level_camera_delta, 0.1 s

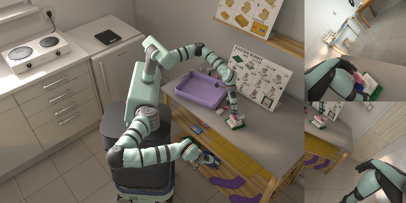R 197 1086 664, 0 100 0, 100 0 8, 81, tips 13 -10 103, 18 89 104, 3 90 105. L 423 1181 1130, 0 100 1, -23 -1 97, 60, tips 13 -3 104, 18 -76 105, 3 -76 105. Base. Camera 1298, -3 70 72, 100 5 0

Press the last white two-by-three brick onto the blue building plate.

R500500500t500500500i500500500m500500500 L497505506499536501501t500500500i500501500m500500500 B500500500
